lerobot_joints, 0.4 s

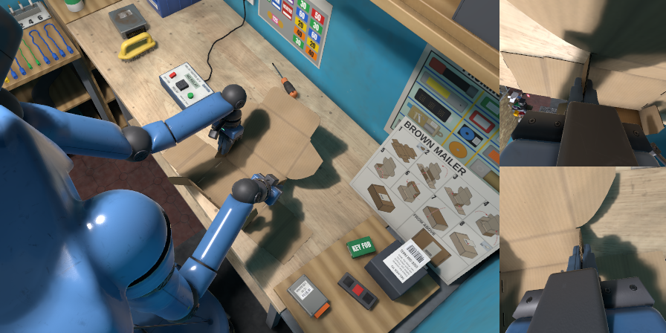R joints -11 -4 106 -9 -63 14, 542 -159 71, 63 -2 -78, -3 -100 0, 6. L joints -16 32 62 4 -110 15, 540 71 66, -27 1 -96, -3 -100 0, 7. Torso joints 818. Base. Camera 56 -467 1188, 38 33 -87, 66 -75 0
{"right_j1.pos": -10.7, "right_j2.pos": -4.2, "right_j3.pos": 105.5, "right_j4.pos": -8.8, "right_j5.pos": -63.4, "right_j6.pos": 13.9, "right_grip.pos": 7, "left_j1.pos": -15.8, "left_j2.pos": 31.8, "left_j3.pos": 62.5, "left_j4.pos": 3.8, "left_j5.pos": -109.6, "left_j6.pos": 14.8, "left_grip.pos": 7, "t1.pos": 818.1, "forward.pos": 0.0, "left.pos": 0.0, "turn_left.pos": 0.0}

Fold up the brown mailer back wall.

{"right_j1.pos": -10.9, "right_j2.pos": -4.9, "right_j3.pos": 105.7, "right_j4.pos": -9.2, "right_j5.pos": -61.6, "right_j6.pos": 14.2, "right_grip.pos": 1, "left_j1.pos": -15.8, "left_j2.pos": 31.8, "left_j3.pos": 62.3, "left_j4.pos": 3.8, "left_j5.pos": -109.6, "left_j6.pos": 14.8, "left_grip.pos": 0, "t1.pos": 818.0, "forward.pos": -0.1, "left.pos": 0.0, "turn_left.pos": 0.0}
